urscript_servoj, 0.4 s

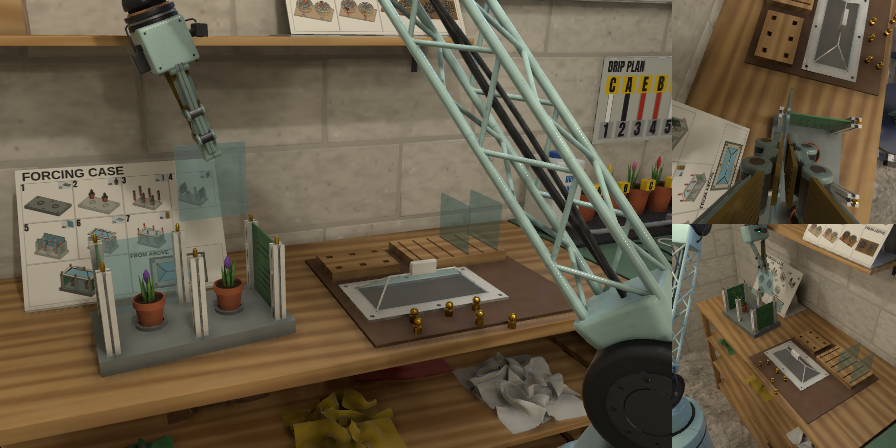R joints 5 33 68 -17 89 121, 826 -171 338, -19 -28 -94, -83 56 0, 2. Torso joints 18. Camera 74 658 550, 47 -83 -32, -87 -49 1
servoj([0.0887, 0.5807, 1.1865, -0.2988, 1.5509, 2.1093])
rq_move(252)
set_torso([0.018])

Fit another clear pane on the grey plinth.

servoj([0.0868, 0.5839, 1.1971, -0.3094, 1.5438, 2.1155])
rq_move(255)
